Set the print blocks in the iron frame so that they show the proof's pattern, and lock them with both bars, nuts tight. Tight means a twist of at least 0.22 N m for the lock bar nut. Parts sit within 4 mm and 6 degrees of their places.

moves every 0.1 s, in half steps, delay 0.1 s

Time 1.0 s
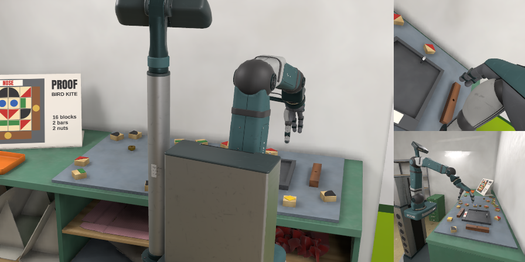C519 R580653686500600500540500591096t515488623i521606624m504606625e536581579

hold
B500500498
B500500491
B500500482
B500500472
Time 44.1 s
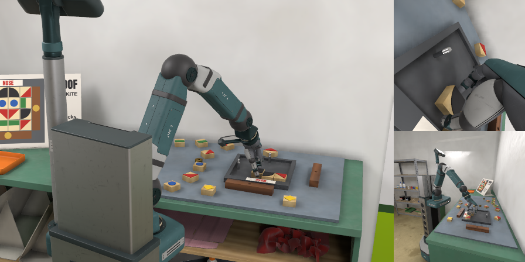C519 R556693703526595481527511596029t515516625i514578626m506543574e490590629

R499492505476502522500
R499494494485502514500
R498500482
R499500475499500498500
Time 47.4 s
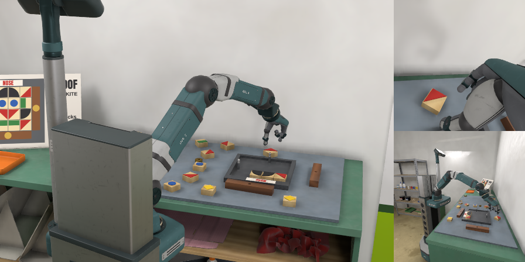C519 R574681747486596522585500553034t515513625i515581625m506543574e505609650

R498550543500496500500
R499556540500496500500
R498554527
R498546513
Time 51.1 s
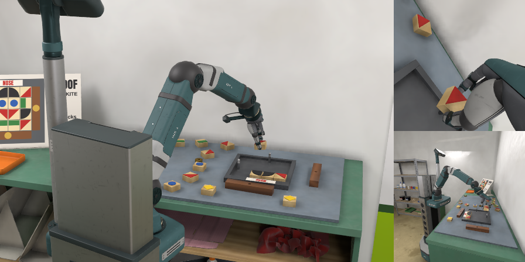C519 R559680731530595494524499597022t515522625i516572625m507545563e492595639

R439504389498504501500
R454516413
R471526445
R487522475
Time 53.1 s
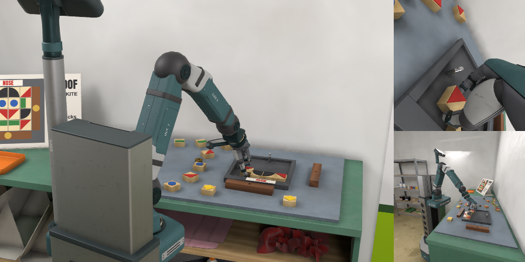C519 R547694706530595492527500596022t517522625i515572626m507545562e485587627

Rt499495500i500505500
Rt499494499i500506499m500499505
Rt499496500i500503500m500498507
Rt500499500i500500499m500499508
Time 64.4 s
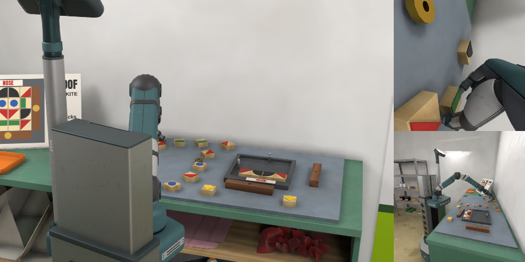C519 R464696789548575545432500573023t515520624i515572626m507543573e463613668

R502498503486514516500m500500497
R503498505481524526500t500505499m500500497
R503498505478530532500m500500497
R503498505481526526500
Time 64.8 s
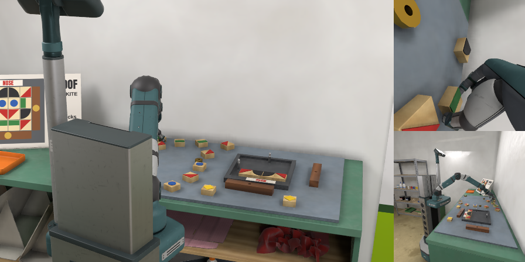C519 R464696789544583535439499579022t515520624i515572625m507543569e463615669

R502500503489514513500m500501498
hold
hold
hold
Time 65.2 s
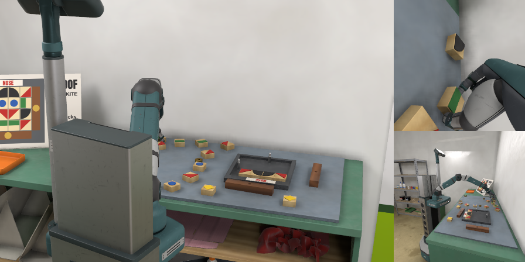C519 R464696789537590522449500586023t515520624i515571625m507544567e464618671

hold
R509470495500502500500t502509499i501491498m500500499
R518440487t502510499i501489498m500500498
R541420470500506500500m500500497
R563426454500510500500t501510498
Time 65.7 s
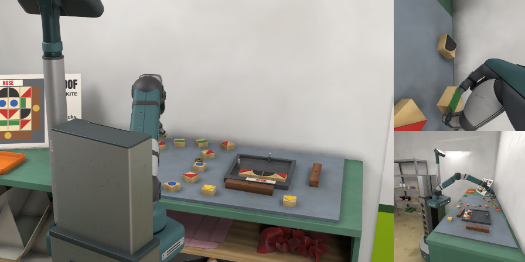C519 R466688787538590522450500586022t516521624i515571625m507544565e464615669

R588450437500514500500t500511498
R601478427500516500500
R608496424500518500500
R610500423498520501500
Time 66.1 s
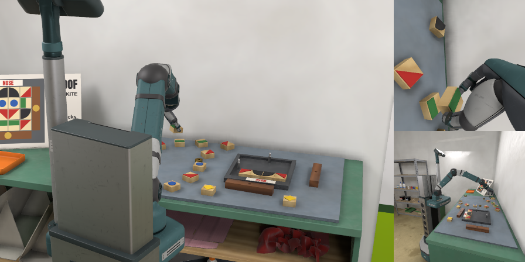C519 R484680774540590519459499591022t515521624i515571625m507544563e469603658

R610500423498520501500
R610500423498520501500
R613500424500522500500
R612500422500522500500
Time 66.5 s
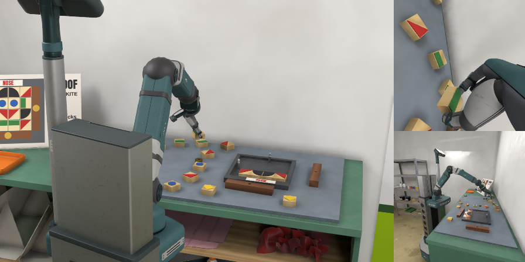C519 R506680758542590512473499596022t515521624i515571625m507544563e475596648

R612498422499522498500
R612500422497524499500
R613500424498524501500
R615500423500524500500
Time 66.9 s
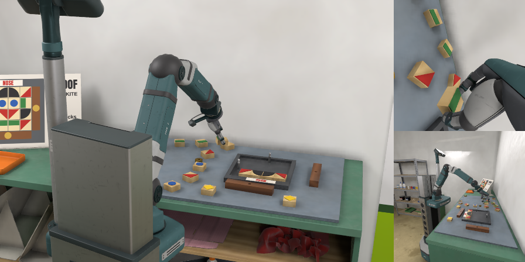C519 R528680742543590505489499599022t515521624i515571625m507544563e481592640

R614498421499524498500
R612500419499524498500
R614500421500526500500
R612500422500526500500
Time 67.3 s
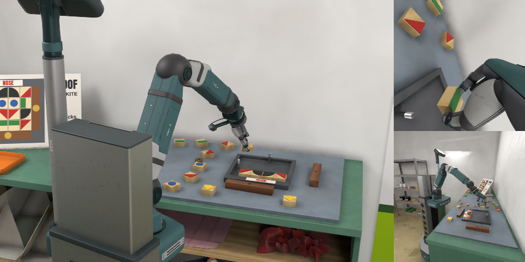C519 R550680727543590498506499600022t515521624i515571625m507544563e486590634

R612500422500524500500
R605502426499522498500
R580512444499516498500
R554522462500512500500
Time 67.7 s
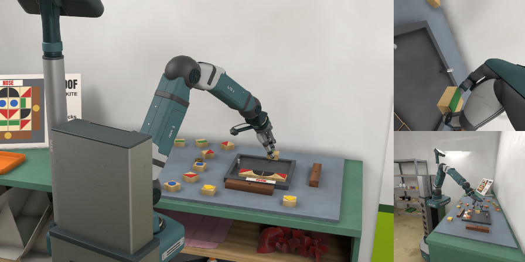C519 R571680712542590491523499597022t515521624i515571625m507544563e492591630

R527520479
R511508491
hold
hold
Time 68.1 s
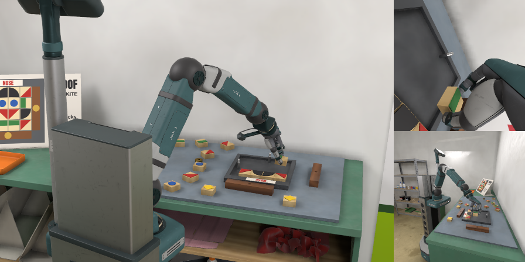C519 R576683708542590489527499596022t515521624i515571625m507544563e495592631

hold
hold
R500524500
R500548500498498501500
R502556499
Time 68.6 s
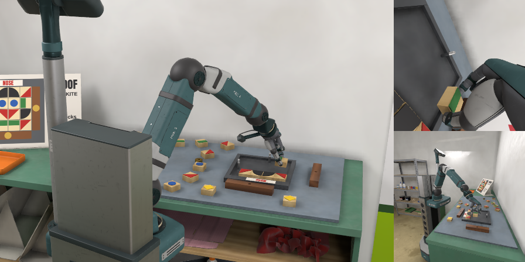C519 R576686708542590489527500596022t515521624i515571625m507544563e495592631

R502544499499500498500
R508526498
R512510497t501508499i501492499
R510502496499500498500t500503500i500497500
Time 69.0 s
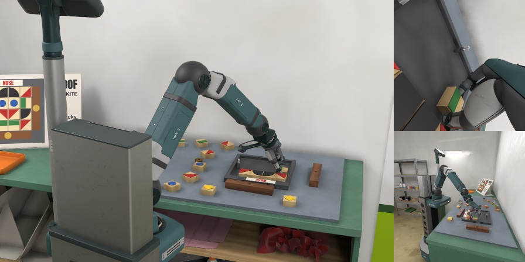C519 R577694708542590488526500596022t515521624i515571625m507544563e499595634

Rt500499500i500501500
Rt499496500i500503500
Rt499495500i500504500
Rt500496500
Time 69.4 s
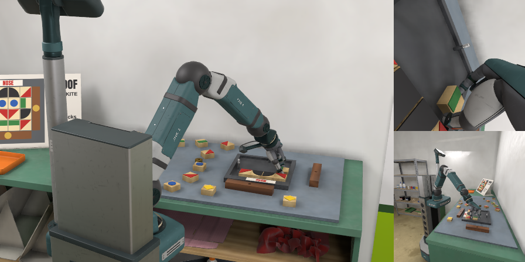C519 R578694707543590488526500597025t515519624i515574626m507544563e499595634

R500500500t500498500i500503500m500499503
Rm500500506
R500500500498500501500m500500506
R501496502494500509500m500500504
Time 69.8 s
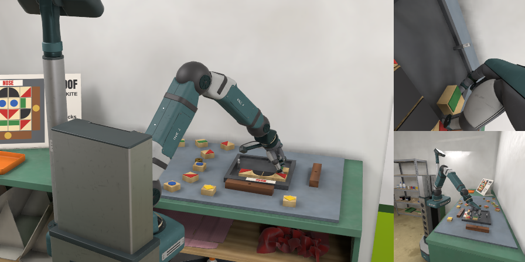C519 R578694707543590488526500597029t515516624i515577626m507544568e499595634

R501494506487502517500
R502490508479504527500m500499501
R501488509474504530500m500500502
R500488507474504530500m500500503
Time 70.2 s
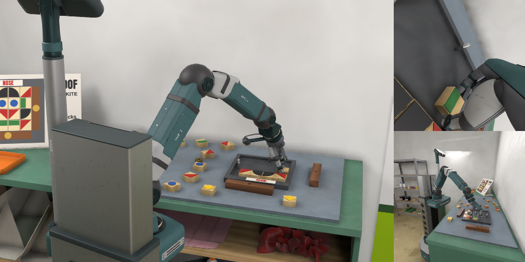C519 R578693708530593477527515595029t515516624i515577626m507543570e501597636

R500492504478502525500
R500496493486502516500m499500502
R498500482
R499498475499500498500m500500501
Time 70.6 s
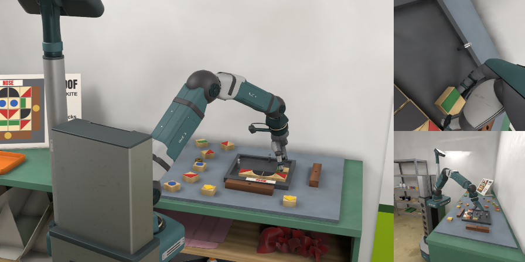C519 R577692707516592464525531592029t515516624i515577626m506543573e506603641

R499500475
R499502475
R498502478499500498500
R499500487
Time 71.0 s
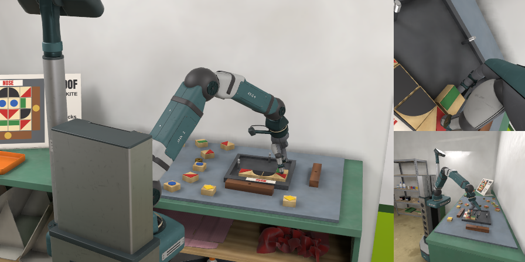C519 R577692702517592464525531592029t515516624i515578626m506543574e505601638

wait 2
R501500497i500498500
Ri500497499
R501500506500498500500
R504498514
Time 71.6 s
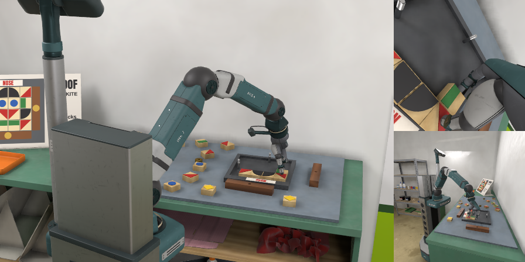C519 R577692701517592464525531592030t515516624i515579626m506543574e504600637

R505498511i500497500
Ri500500501
hold
Ri500501500
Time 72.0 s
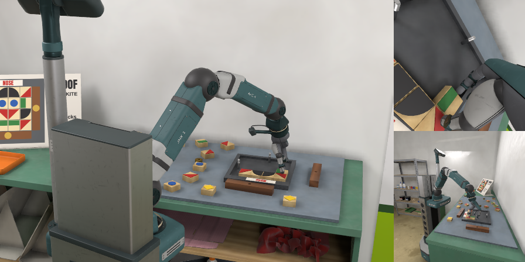C519 R577691703518592464524531592029t515516624i515577626m506543574e505601638

hold
R500496500
R500490500e500490500
R500482500e500482500
R500476500e501474502
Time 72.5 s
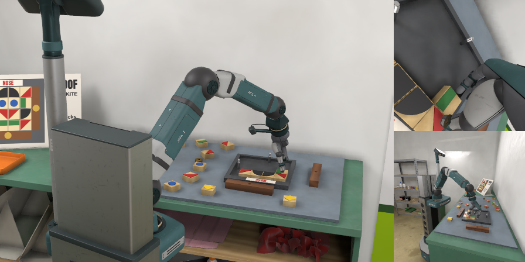C519 R577690703518592464524531592029t515516624i515577625m506543574e505600638

R500470500e500470500
R500462500e500462500
R500456500e500458500
R500450500e499454498
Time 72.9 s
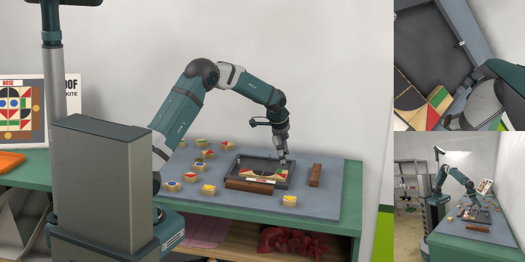C519 R577683703518592464524531592029t515516624i515577625m506543574e505594638

R500448500e499454498
R500450500e499454498
R500454500e500456500
R500458500e500456500
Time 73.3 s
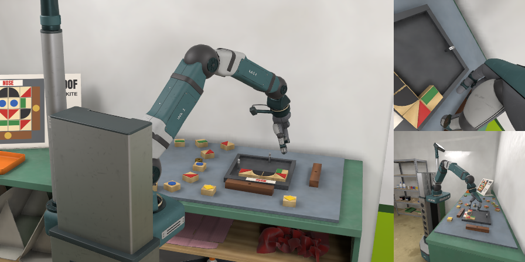C519 R577672703518592464524531592029t515516624i515577625m506543574e505584638

R500454500e500456500
R500456500e500456500
R500456500e500456500
R500458500e500456500
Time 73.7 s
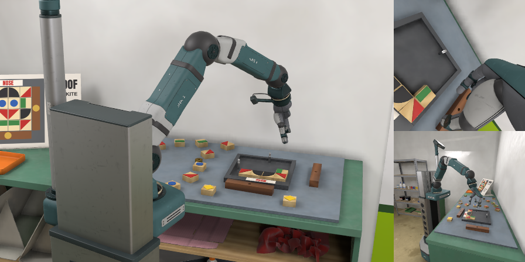C519 R577663703518592464524531592029t515516624i515577625m506543574e504575638

R500454500e500456500
R500456500e500456500
R500458500e500458500
R500460500e500458500
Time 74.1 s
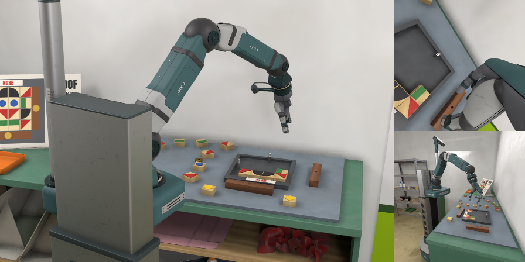C519 R577654703518592464524531592029t515516624i515577625m506543574e504566638

R500456500e500456500
R500456500e500456500
R500458500e500456500
R500456500e500456500
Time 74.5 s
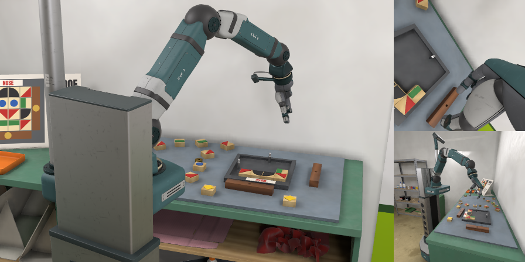C519 R577645703518592464524531592029t515516624i515577625m506543574e505557638

R500456500e500456500
R500456500e500456500
R500456500e500456500
R500456500e500456500
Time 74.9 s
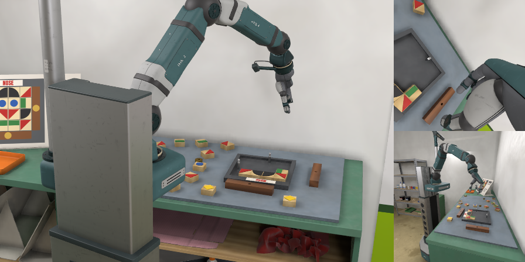C519 R577636703518592464524531592029t515516624i515577625m506543574e505548638

R500456500e500456500
R500454500e500456500
R500458500e500456500
R500458500e500456500
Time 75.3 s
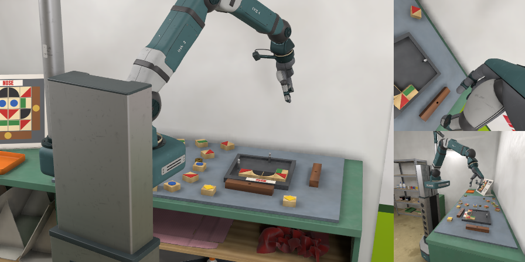C519 R577627703518592464524531592029t515516624i515577625m506543574e505538638

R500456500e500456500
R500456500e500456500
R500456500e500456500
R500456500e500456500
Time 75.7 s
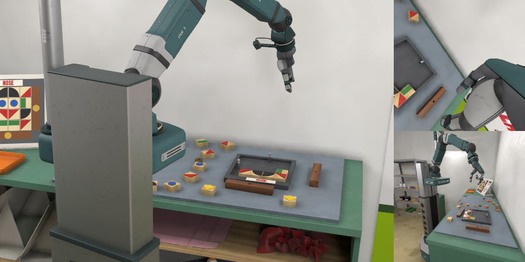C519 R577618703518592464524531592029t515516624i515577625m506543574e505529638

R500454500e500456500
R500454500e499456498
R500458500e500458500
R500458500e500458500
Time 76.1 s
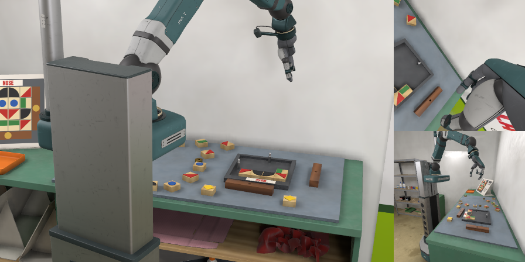C519 R577608703518592464524531592029t515516624i515577625m506543574e505520638

R500458500e500458500
R500460500e500458500
R499466498e501460502
R499474498e504464502
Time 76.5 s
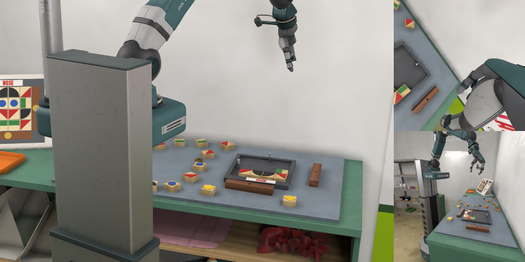C519 R577600703518592464524531592029t515516624i515577625m506543574e505512638

R500480500e501474502
R500486500e501486502
hold
hold
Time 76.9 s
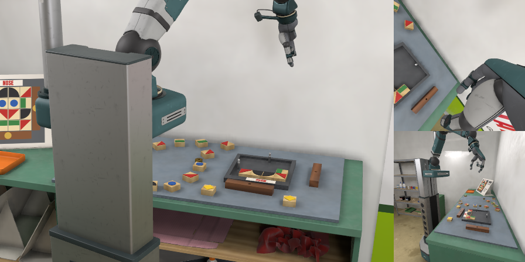C519 R577597703517592464524531592029t515516624i515577625m506543574e505506638

hold
R478522490505508501500t500496500i500504500
R452550480510518501500
R431570472514524503500t500497500
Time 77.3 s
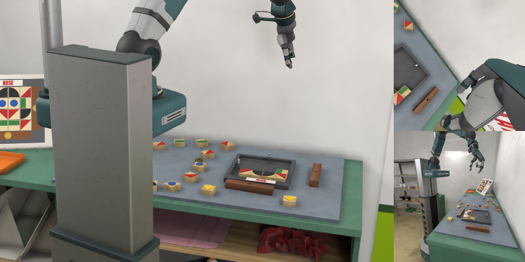C519 R574600702516593466528529592032t515514624i515579625m506543574e504505638

R421576471516526504500
R416584467519528505500i500501500
R414586466519528505500
R414586466520526506500
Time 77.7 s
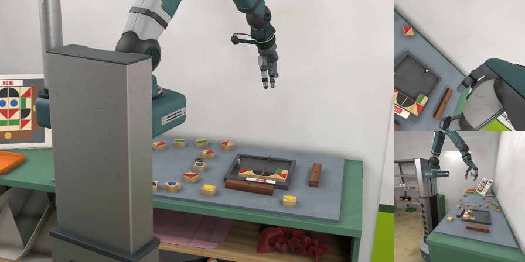C519 R558616696508597475544519588035t515512624i515581625m506543574e499501635

R415586468519526507500
R414588466520526509500
R414588466520524509500
R414588466521524508500
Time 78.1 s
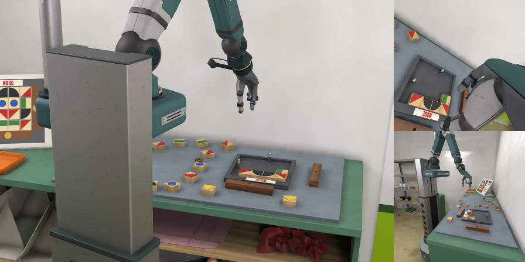C519 R540635689499599489559510580035t515512624i515581625m506543574e498502637

R414588466522522510500
R414588466521522511500
R414588466521520511500
R415588468522518513500
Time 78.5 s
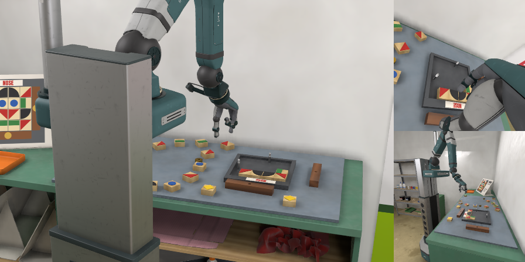C519 R522653682491600504571503570035t515512624i515581625m506543574e502510648

R415588468522516513500
R415586468522514513500
R417584468520512514500
R428574471517510513500
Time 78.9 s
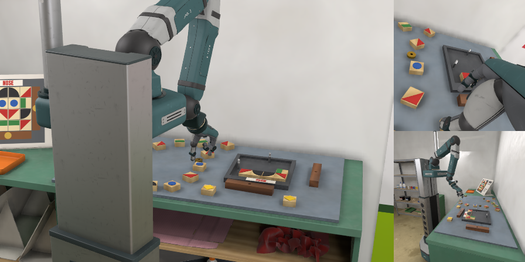C519 R504671676484597521578500562035t515512624i515581625m506543574e507533664

R441560477515508512500
R466534486510504508500
hold
hold
